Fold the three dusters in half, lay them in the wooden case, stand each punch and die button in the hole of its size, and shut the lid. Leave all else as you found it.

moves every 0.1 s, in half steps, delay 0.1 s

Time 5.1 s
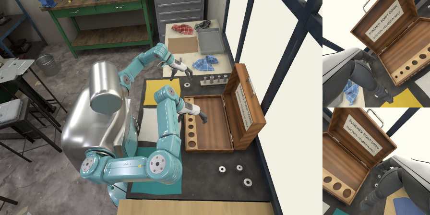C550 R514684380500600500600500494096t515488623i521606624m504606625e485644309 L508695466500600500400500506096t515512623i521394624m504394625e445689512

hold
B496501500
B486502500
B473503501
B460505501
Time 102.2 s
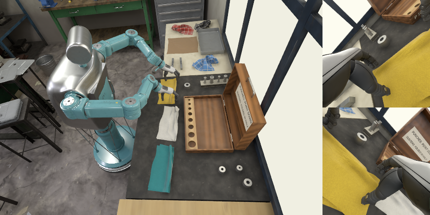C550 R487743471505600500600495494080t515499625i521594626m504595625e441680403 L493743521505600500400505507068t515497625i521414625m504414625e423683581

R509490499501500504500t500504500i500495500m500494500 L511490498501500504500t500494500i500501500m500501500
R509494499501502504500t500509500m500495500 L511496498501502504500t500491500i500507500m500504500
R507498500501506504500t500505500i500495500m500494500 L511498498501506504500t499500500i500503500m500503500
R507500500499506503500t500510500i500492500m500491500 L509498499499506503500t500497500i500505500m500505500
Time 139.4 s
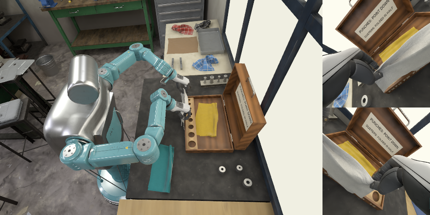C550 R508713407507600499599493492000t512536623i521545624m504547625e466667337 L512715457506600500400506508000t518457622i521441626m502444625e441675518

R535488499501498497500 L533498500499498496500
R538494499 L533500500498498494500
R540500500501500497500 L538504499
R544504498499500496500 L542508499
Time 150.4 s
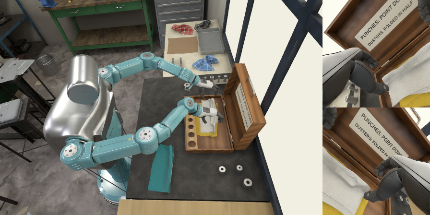C550 R547725405523597498597477493061t515508624i521585625m504585625e464676352 L551725455523597498403523506062t515492625i521415625m504415625e457683501

hold
R497502502501500502500t500507500i500494500m500495500 L497502499499500503500t500495500i500506500m500506500
R495506503t500513500i500488500m500489500 L496504501t500489500i500511500m500511500
R492508505501498504500t500513500i500488500m500488500 L494508502501500504500t500489500i500512500m500512500
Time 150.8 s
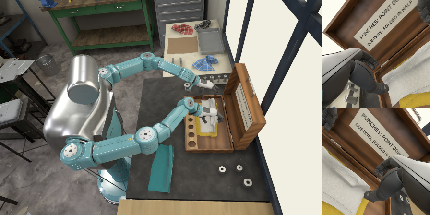C550 R546726406522598498597478493055t515512624i521582625m504583625e464676352 L551726455522598498403522506057t516490625i521418625m504418625e458683501

R489510505t500511500i500488500m500488500 L491512501502500506500t500489500i500512500m500512500
R486514507501500504500t500510500i500493500m500490500e499514498 L491516501501500509500t500490500i500510500m500510500
R486518507502500506500t500507498i500495499m500498499 L489518502499500510500t500491500i500505500m500505500
R487522506502500506500t500499500i500499500m500499500 L491520501499500510500t500496500i500504500m500504500e502496499
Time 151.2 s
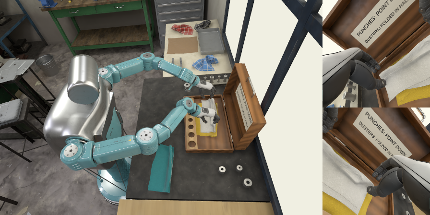C550 R544728407519598499598481494027t515526625i521568625m504568625e464677352 L549728455517599499402517506029t516476625i521432626m504432626e458683501

R489522505501500504500t500499500i500499500 L492520503501500509500i500501500m500501500
R491524504501500504500t501513497i500492498m500494499 L494522502502500506500t500495498i500505499m500503499
R492526505502500506500t500501500i500499500m500499500 L494524502500500507500t499498500i500501500m500501500
R493526504500500507500t500504499i500498500m500499500 L494526502500500507500
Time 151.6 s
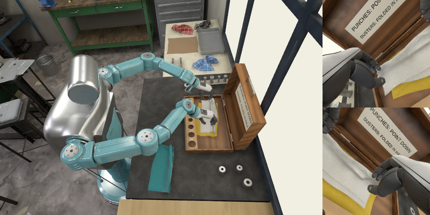C550 R541733408515599500599485494017t516532623i521563624m504566624e464680352 L547733455511599499401511506021t516471624i521436625m504435625e458683500

R495526503t501511497i499493499m500496499 L496528501500500507500
R496526501499500503500t500500501i500501500m500499500 L497528499i500499500
R497526499t500506499i500496499m500497499 L497528499
R497524499t499491502i501505501m500502501 L498524501501500502500
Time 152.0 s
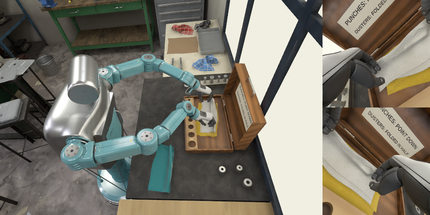C550 R540739409512599500599488494011t516536623i521561624m504564624e463683354 L546739455507600499400507506022t515472625i521435625m504435625e458685499

R498520501 L498522501
R500514500 L500516500
R500510500i500502501 L500512500
R500506500
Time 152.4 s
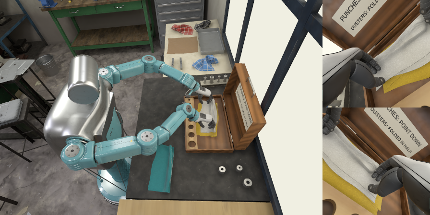C550 R540742409512599499599488494020t515529624i522565625m504565625e462685355 L546743456506600500400506506022t515472625i521435625m504435625e458687499

hold
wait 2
R500500500 L500502500
R500502500 L500504500
R500504500 L500506500
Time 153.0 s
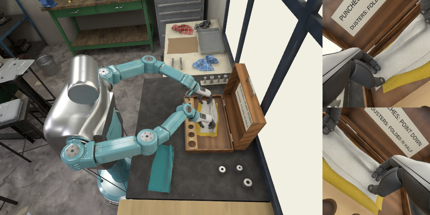C550 R540743409512599499599488494021t515529624i521565625m504565625e462685355 L546743456506600500400506506022t515472625i521435625m504435625e458687499

R502506499 L500506500
L500506500
R501504502t500497501i500502500m500502500 L502506499t500502500i500498500m500498500
R503502501t500496501 Lt500503500i500497500m500497500
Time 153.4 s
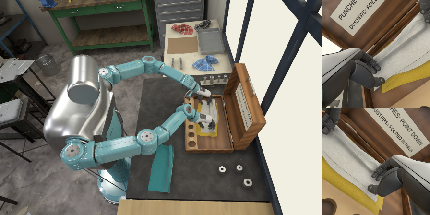C550 R540744408512599499599488494021t515529624i521566625m504566625e462686355 L546744456507600500400507506022t515472625i521435625m504435625e458688498

R504502499t500495501i500503500m500503500 L504504499t501502499
R506504501t500494500i500503500m500503500 L507504500t501505499i500495500m500496500
R507504500i500502500m500502500 L507506500m500498500
Rt500492500i500504500m500504500 L506504498t501507500i500495500m500496500
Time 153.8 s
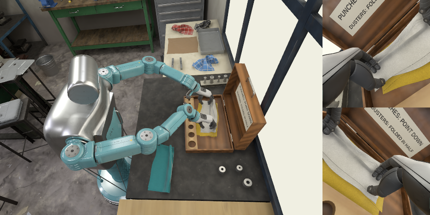C550 R541744409512599500599488494029t515525624i521569626m504569625e462686357 L547744455506600500400506506030t515476624i521431625m504431625e459688498

R506504498i500502500m500502500 L506504498t501506500i500497500
R507504500t501491500i500505500m500505500 L507504500t501508500i500496500m500495500
R507504500i500503500m500503500 Lt501507501i500495501
R506504501t501490500i500505500m500506500 L504504499t501509501i500495500m500495500
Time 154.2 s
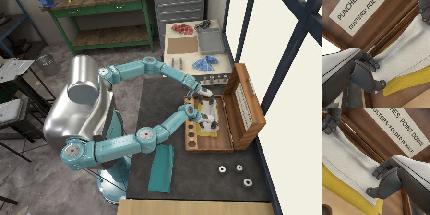C550 R542744408512599500599488494038t515519624i521573626m504573625e461686358 L548744455506600500400506506039t515481623i521427625m504427625e459688496

R504504499i500503500 L506504498t501508501
R504504499t501489500i500505500m500508501 L507506500t501510500i500496500m500495500
R506506498t500492500 L506506501m500497500
R507506500t500489500i499508500m500510501 L504506499t501509500i500496500m500496500
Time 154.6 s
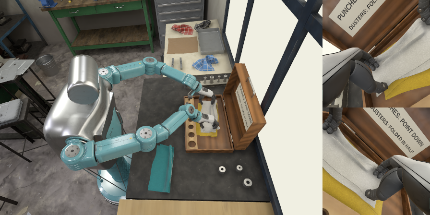C550 R544743408512599500599488494049t516513624i521577625m504578625e461686360 L549744455506600500400506506051t515488624i521422625m504421625e460688495

R506504501t500492500i499506500m500507500 L504504499
R504504499t500489500i499509500m500509500 L506504498t501508500i500495500m500495500
R504506499i500508499m500507499 L507506500i500497500m500497500
R506506501t500490499i500509499m500507499 Lt501508500i500494500m500495500
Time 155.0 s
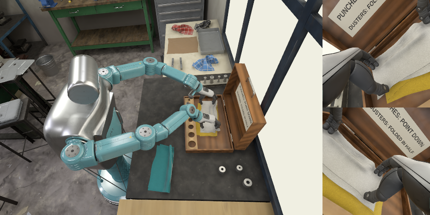C550 R545743408512599500599488494064t515507624i520585626m504588626e460686362 L550744455506600500400506506061t515494624i521418625m504417625e461688494

R506504501t500490499i500507499m500503499 L504504499i500494500
R506506501i500501500m500499500 L507504500t501508500i500491500m500495500
R506506498t500492500i501500501m500500501 L507504500t500506500i500492500
R506504501 L507504500t500506499i500489499m500495500
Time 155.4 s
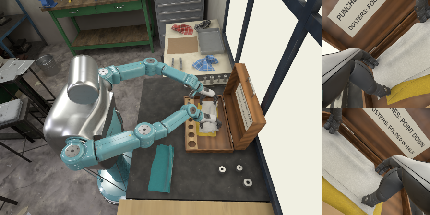C550 R546743408512599500599488494077t515498623i521592625m504591625e459686365 L551744455506600500400506506072t516500624i521413626m504412625e461688493

R504504499t500494500i500502501m500503501 L507504500t500505499i500490499m500495500
R504506499t500497500i500502500m500502500 L507504500t499505499i500489499m500495500
R503506498t500499500 L506504498t499503500i500495499
Rt499505501i500498500m500499500 Lt499501500
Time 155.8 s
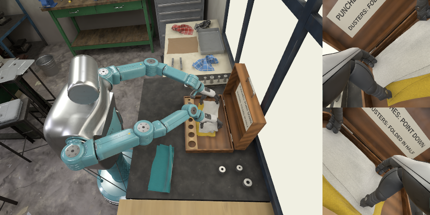C550 R547743408512599500599488494084t516493624i521593626m504593626e457686368 L553745455506600500400506506087t516505623i521401625m504407625e462688492

Rt500512502i500494501m500496500 Lt500499501i500504501
Rt500518502i500491501m500494500 Lt500497501i500505501
Rt500518501i500492500 Lt500496501i500505501
Rt500512501i500496500 Lt499496500
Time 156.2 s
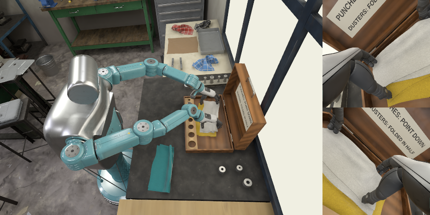C550 R547743408512599500599488494069t515503625i521586626m504589626e457685369 L553744455506600500400506506085t515505624i521404625m504406625e462688492

Rt500505500m500498500 Lt499495500
Rt500501499i500500499m500498499
Rt500499499i500501499 Lt500495501
Rm500498500
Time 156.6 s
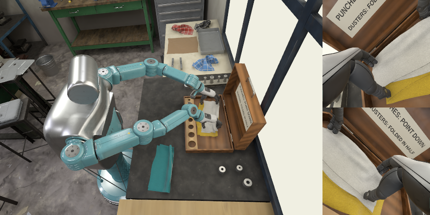C550 R547743408512599500599488494061t515508625i521584626m504586625e457685369 L553744455506600500400506506082t515503624i521406625m504406625e462688492

Rt500501500i500499500m500497501 Lt500495501
hold
Rt500501500m500498500
Lt501496500
Lt501498500i500499500m500498500
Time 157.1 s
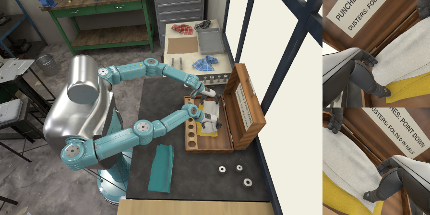C550 R547743408512599500599488494060t515508625i521583625m504583625e457686369 L553744455506600500400506506079t515500624i521406625m504406625e462688492

R503496501t500499500i500501500m500501500 L501494502t501499500i500498500
R503484501501500497500t500496500i500506500m500506500 L501480502501500497500t501500501
R501468502499500496500t500492500i500510500m500510500 L501462502499500496500t500501500
R498454497498500494500t500499500i500501500m500501500 L499450498498500494500t500499500i500501500m500501500
R491452494t500508500i500489500m500489500 L494450494t500493500i500507500m500507500
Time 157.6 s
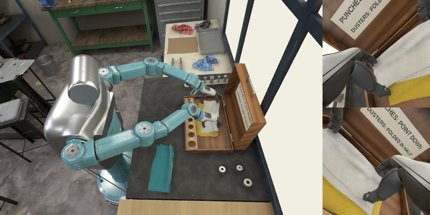C550 R547740408513599500599487494069t515504625i521589626m504588625e459684365 L553740455507600500400507506081t515500625i521404625m504404625e462687493

R485460484500500500500t500510500i500489500m500488500 L488458489t500489500i500512500m500512500
R471468471501500504500t500510500i500490500m500493500e520484428 L476464475t500489500i500512500m500512500
R460470457499500506500t500509500m500495500e518486410 L463468462t500490500i500512500m500512500
R448474443499500506500t500504499i500496499m500497499 L452472448501500502500t500495500i500506500m500503500
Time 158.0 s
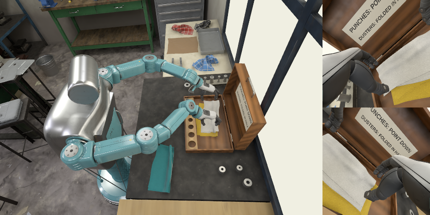C550 R544731405514599499599486494051t515512625i521579626m504579626e464679352 L550731453509600499401509506061t515491625i521415625m504415625e461683496

R442478433502500506500t500498500i500499500m500499500 L446478440t500490499i500507499m500504499
R438482426502500506500t500502500m500499500 L441480436499500503500t500501500i500503500m500503500e503488498
R435486426500500507500t500511498i500493499m500497499 L439484432t500497500i500503500m500505500e506490494
R437492429500500507500t500501500i500499500m500499500 L440490434t501488498i500509499m500505499e508496487
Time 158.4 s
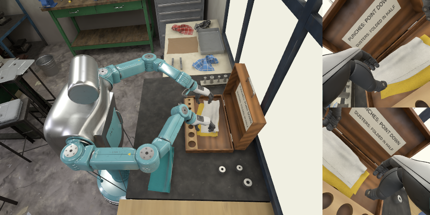C550 R532726391511599499599489494045t515515625i521576625m504576625e465676329 L539726440509600499401509506045t515482624i521424625m504421625e461682497

R445496433500500507500t500499500i500501500 L445498438499502503500t499500500i500501500m500501500e510500482
R449500436500502507500 L450500437501502504500t499501500m501500500
R451502436500502507500t500499500 L452502438501504504500m500499501
R452504433500502507500 L453502435
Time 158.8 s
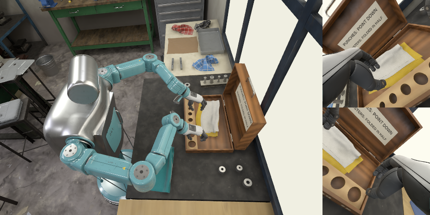C550 R520725377508600500599492493041t515518624i521574625m504575625e461674311 L527724427507600499400507507040t515480624i521426625m504425625e463681493

R452502433500504507500 L455502434499504503500t500501500
R452502433 L454502432501504504500
R454504432499502506500 L454502432e520500454
R455506431500504507500 L454504432502502503500e520498451
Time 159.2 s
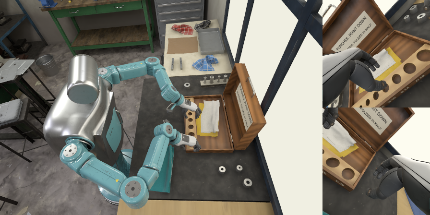C550 R509725363504600500600496491041t515518624i521575625m504575625e454674297 L517725413505600499401505510042t515482624i521425625m504424626e466683486

R455504434 L454504432e517502449
R454504437501502504500 L453506435499504503500e514506448
R452506438501502504500 L451506436499504503500e512506449
R452508441500504507500 L451506439501504504500
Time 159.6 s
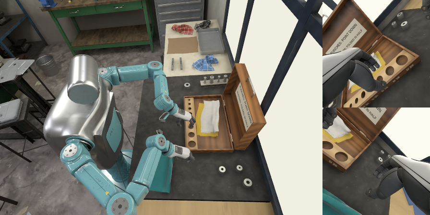C550 R499726349501600500599499489041t515518624i521575625m504575625e444674284 L507726399503600500401503511042t515482624i521425625m504424626e470683475

R452506445 L451506443501504504500
R452512448500504507500 L450512449
R451520453501502509500 L448520453
R452528460500502512500 L451528458500502500500
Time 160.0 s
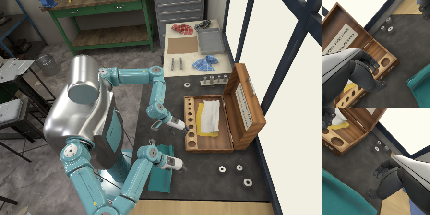C550 R489728337497600500599503486041t515518624i521575625m504575625e433674274 L496727387501600500401501514042t515482624i521425625m504424626e471685464

R458532468500502512500 L455534465
R468530476501502509500 L465530475500502500500
R476524482 L473524484e496510483
R486514490499500503500 L485512491e499502491
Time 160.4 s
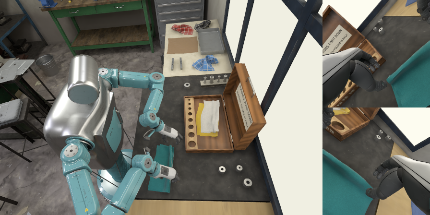C550 R480734330490599501598510485041t515518624i521575625m504575625e424676269 L487734380501600500401501515042t515482624i521425625m504424626e471690456

L495506496
hold
L500500500
R500500500
